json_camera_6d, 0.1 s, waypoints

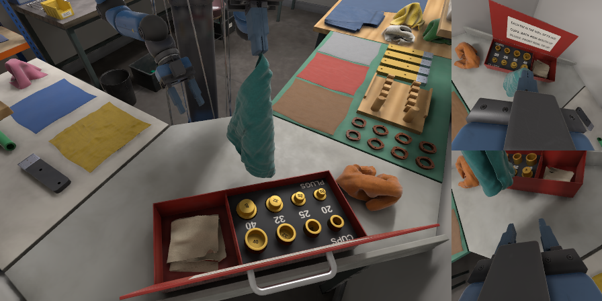R -98 -128 680, 44 89 11, -82 45 -35, 50. L 62 -190 442, 11 99 7, -96 12 -24, 0. Base. Camera 625, -2 -64 -77
{"right": {"position": [-0.098, -0.128, 0.680], "rotation": [0.363, -0.065, -0.930, -0.823, 0.445, -0.352], "gripper": 0.050}, "left": {"position": [0.062, -0.190, 0.442], "rotation": [0.246, 0.047, -0.968, -0.963, 0.123, -0.239], "gripper": 0.000}, "base": [0.000, 0.000, 0.000]}

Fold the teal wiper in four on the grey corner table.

{"right": {"position": [-0.063, -0.127, 0.666], "rotation": [0.303, -0.080, -0.950, -0.868, 0.388, -0.310], "gripper": 0.050}, "left": {"position": [0.062, -0.190, 0.442], "rotation": [0.246, 0.046, -0.968, -0.963, 0.123, -0.239], "gripper": 0.001}, "base": [0.000, 0.000, 0.000]}
